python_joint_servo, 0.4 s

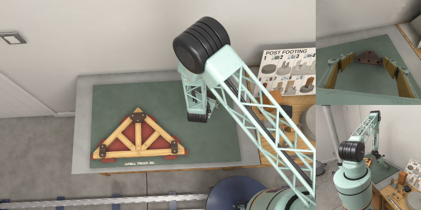R joints -36 69 124 50 -43 17, 658 240 41, 52 -27 -81, -45 -89 0, 120. Torso joints 340. Base. Camera 152 489 1408, 33 1 -94, -7 -100 -4
arm.servo_j([-0.632, 1.196, 2.171, 0.874, -0.753, 0.292])
arm.gripper.move(0.120)
torso.move(0.340)
base.move(0.000, 0.000, 0.000)

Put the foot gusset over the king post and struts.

arm.servo_j([-0.631, 1.195, 2.173, 0.872, -0.753, 0.294])
arm.gripper.move(0.091)
